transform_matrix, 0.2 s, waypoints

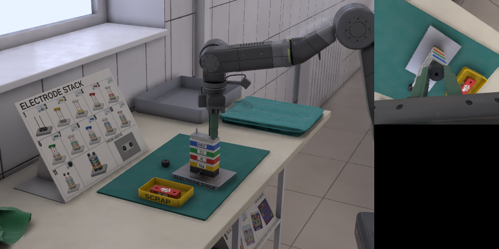R 598 -71 160, 0 0 -100, -25 97 0, 24. Camera 446 1399 739, 14 -92 -35, -99 -15 0
matrix: -0.969 -0.246 0.002 0.598 -0.246 0.969 -0.004 -0.071 -0.001 -0.004 -1.000 0.160; gripper: 0.024

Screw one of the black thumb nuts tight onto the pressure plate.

matrix: -0.940 -0.340 0.000 0.598 -0.340 0.940 0.001 -0.071 -0.001 0.001 -1.000 0.161; gripper: 0.033
